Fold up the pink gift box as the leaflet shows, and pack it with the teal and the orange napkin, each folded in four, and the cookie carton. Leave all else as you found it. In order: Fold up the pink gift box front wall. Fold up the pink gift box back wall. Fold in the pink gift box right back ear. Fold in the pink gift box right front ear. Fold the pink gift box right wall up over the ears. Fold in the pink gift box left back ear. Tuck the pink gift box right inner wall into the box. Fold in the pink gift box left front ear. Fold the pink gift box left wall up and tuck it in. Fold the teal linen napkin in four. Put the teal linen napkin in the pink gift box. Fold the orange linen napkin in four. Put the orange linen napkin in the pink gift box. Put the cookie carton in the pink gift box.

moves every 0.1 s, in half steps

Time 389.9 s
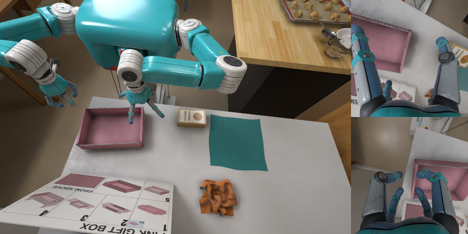C562 R399639343500600500580501440043t500472623i528500624m500528623r472500623e336602371 L471639337500600500546500589126t500572623i596500609m500427623r408500612e543596342

hold
hold
hold
B496500500
B486500500
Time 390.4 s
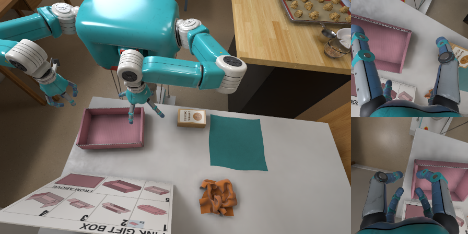C562 R399639344500600501580501440043t500472623i528500624m500528623r472500623e336602372 L471639337500600500546500589126t500572623i596500609m500427623r408500612e543596343

R502496505498500499500 B473500500
R501494507 B460500500
B450500500
R501496503 B443500500
B439500500
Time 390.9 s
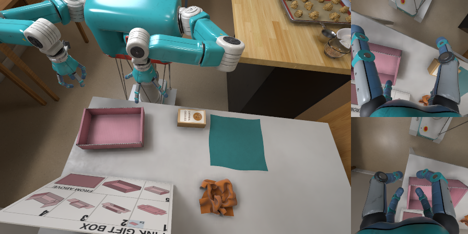C562 R402639366500600500580500440043t500472623i528500624m500528623r472500623e338602395 L474639360500600500546500589126t500572623i596500609m500427623r408500612e546595365

B439500500
B443500500
B449500500
B460500500
B473500500
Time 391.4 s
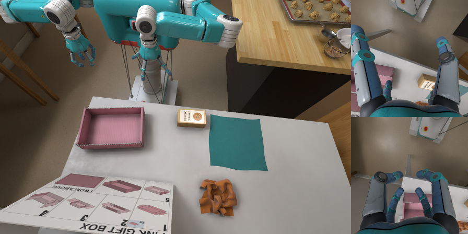C562 R406639396500600500580500440043t500472623i528500624m500528623r472500623e342602422 L478639389500600500546500589126t500572623i596500609m500427623r408500612e549596393

B486500500
B496500503
B500500509
B501500519
B502501528
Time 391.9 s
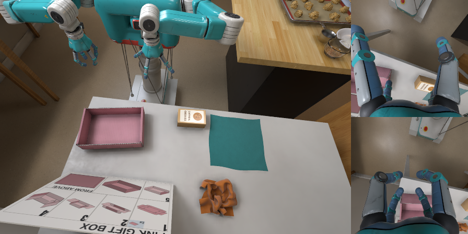C562 R409639395500600500582500442043t500472623i528500624m500528623r472500623e343602423 L481639392500600500543500590126t500572623i596500609m500427623r408500612e552596399

L503496504 B503502535
R501500498 B504503541
R503498499 B505504548
R502496501 B505506553
B505508556
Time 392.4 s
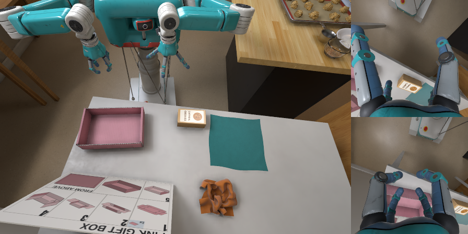C562 R426639385500600500591500459043t500472623i528500624m500528623r472500623e355602401 L498639395500600500525500597126t500572623i596500609m500427623r408500612e565596414

B505510559
L502498501 B505513564
R502498501 B506515569
B507518572
Re502494501 B508521572
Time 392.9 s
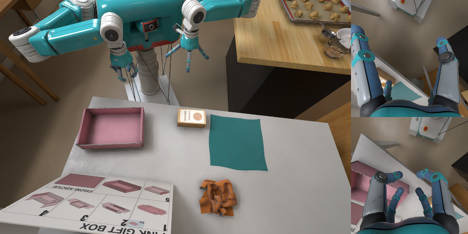C562 R454639376500600500599500485043t500472623i528500624m500528623r472500623e381602374 L520639406500600500498500600126t500572623i596500609m500427623r408500612e579596442

B509523572
R502496501 B510526569
B510529563
B510532559
B510535557
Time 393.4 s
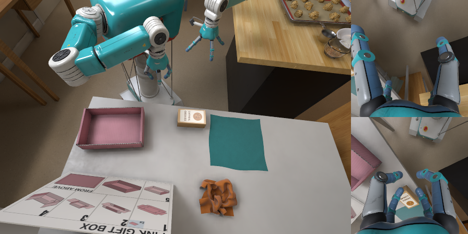C562 R489639375500600500598500517043t500472623i528500624m500528623r472500623e421601349 L542639424500600500466500594126t500572623i596500609m500427623r408500612e587595477

B509538554
B508540552
L499496502 B508543546
B507545541
B506547536
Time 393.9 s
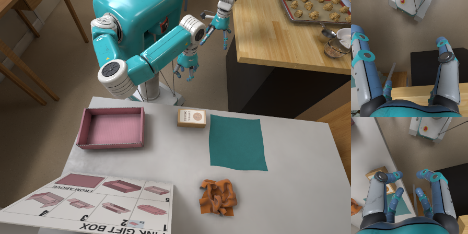C562 R518639381500600500591500542043t500472623i528500624m500528623r472500623e459601338 L557639442500600500443500582126t500572623i596500609m500427623r408500612e586595505

B505549530
B504552522
B503553516
R497496501 L498496499 B502555508
B501556500
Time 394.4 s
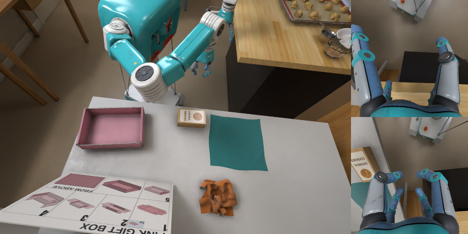C562 R533639386500600500584500555043t500472623i528500624m500528623r472500623e483601336 L563639452500600500432500573126t500572623i596500609m500427623r408500612e582595521

B500557493
hold
hold
hold
hold
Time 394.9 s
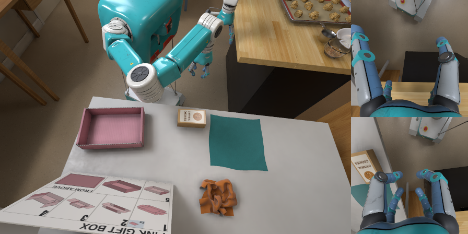C562 R530639384500600500585500552043t500472623i528500624m500528623r472500623e480601335 L563639449500600500434500575126t500572623i596500609m500427623r408500612e584595518

B497556508
B499556507
B501557494
B502558479
R494496499 B502558478
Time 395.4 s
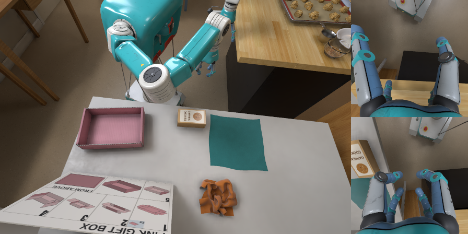C562 R537639386500600500583500556043t500472623i528500624m500528623r472500623e489601335 L566639453500600500430500572126t500572623i596500609m500427623r408500612e583595523

B502558477
B501558477
B501558477
B501558481
B501557483
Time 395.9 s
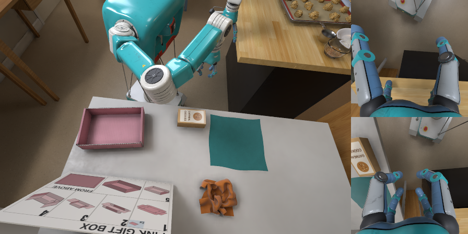C562 R538639385500600500583500556043t500472623i528500624m500528623r472500623e490601334 L568639451500600500431500572126t500572623i596500609m500427623r408500612e585595521

B500558480
hold
hold
hold
hold
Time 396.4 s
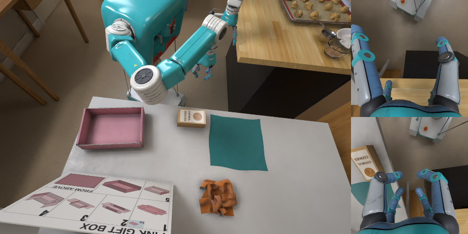C562 R535639383500600500585500552043t500472623i528500624m500528623r472500623e483601333 L567639447500600500434500575126t500572623i596500609m500427623r408500612e588595515

hold
hold
hold
hold
hold
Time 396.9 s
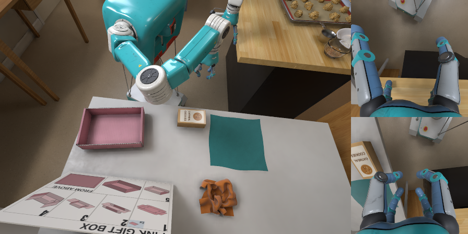C562 R536639383500600500585500553043t500472623i528500624m500528623r472500623e487601333 L568639448500600500433500574126t500572623i596500609m500427623r408500612e587595518

hold
hold
hold
B500500500
hold
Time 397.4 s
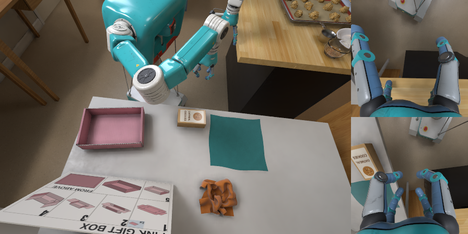C562 R534639382500600500586500551043t500472623i528500624m500528623r472500623e485601333 L567639446500600500435500576126t500572623i596500609m500427623r408500612e588595516

hold
hold
hold
hold
hold
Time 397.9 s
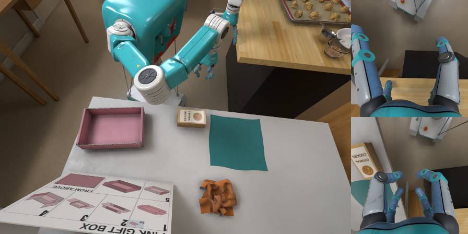C562 R536639383500600500585500553043t500472623i528500624m500528623r472500623e486601333 L568639448500600500434500575126t500572623i596500609m500427623r408500612e588595517

hold
hold
hold
hold
hold
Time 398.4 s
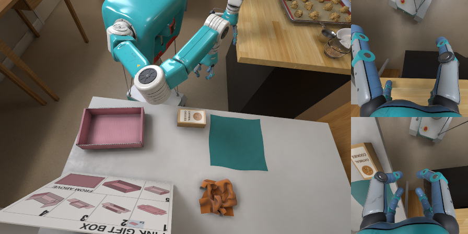C562 R536639383500600500585500553043t500472623i528500624m500528623r472500623e486601333 L567639448500600500433500575126t500572623i596500609m500427623r408500612e588595517

hold
hold
hold
R497494501 L497494501
R497480501e504502502 L497480501e503508495
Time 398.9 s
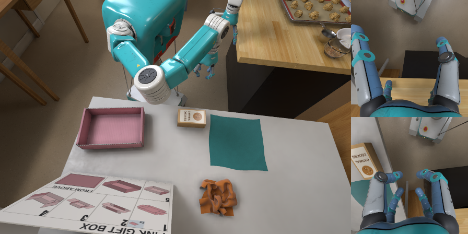C562 R535638383500600500585500553043t500472623i528500624m500528623r472500623e486601333 L567638448500600500434500575126t500572623i596500609m500427623r408500612e588595517

R497462501e505494503 L497462501e503506490
R499452502e503480506 L497452501e501492494
R497450501e503476506 L499450502e498482495
R497454501e502476505 L500454500e497480494
R499466502e502482505 L500466500e498486495
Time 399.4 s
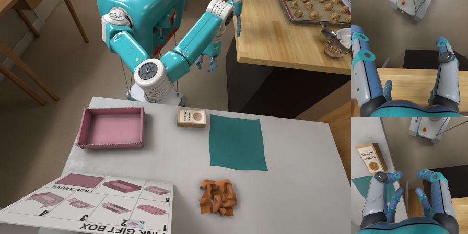C562 R535626383500600500585500553043t500472623i528500624m500528623r472500623e487596335 L567626448500600500433500575126t500572623i596500609m500427623r408500612e587593515

R500482500e504498505 L499482502e500500496
R500494500e504508502 Le500506496
hold
L498494499
hold
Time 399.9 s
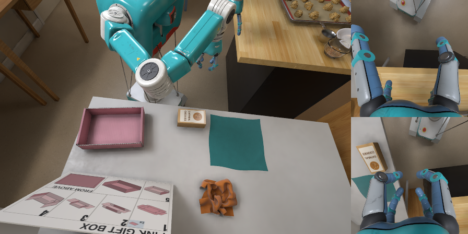C562 R536625383500600500585500553043t500472623i528500624m500528623r472500623e487596335 L567625448500600500433500575126t500572623i596500609m500427623r408500612e587593514

hold
B506500500
B519500500
B530500498
B530500494
